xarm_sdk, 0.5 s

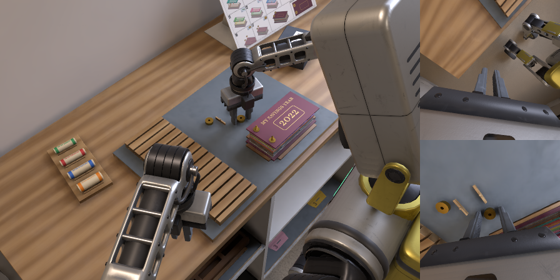R 502 -249 33, 1 0 -100, -45 -89 -1, 37. L 313 218 250, 0 0 -100, -91 -42 0, 14. Base. Camera 23 454 956, 42 -48 -77, -79 -61 -5
right.set_servo_cartesian([501.9, -248.6, 33.4, -179.6, -0.3, -26.6])
right.set_gripper_position(287)
left.set_servo_cartesian([313.0, 217.6, 249.9, -179.7, 0.1, -64.9])
left.set_gripper_position(109)
base.move(0.0, 0.0, 0.0)

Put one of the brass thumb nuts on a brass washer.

right.set_servo_cartesian([502.0, -248.8, 33.5, -179.6, -0.3, -27.0])
right.set_gripper_position(1)
left.set_servo_cartesian([313.0, 217.5, 249.7, -179.7, 0.1, -64.9])
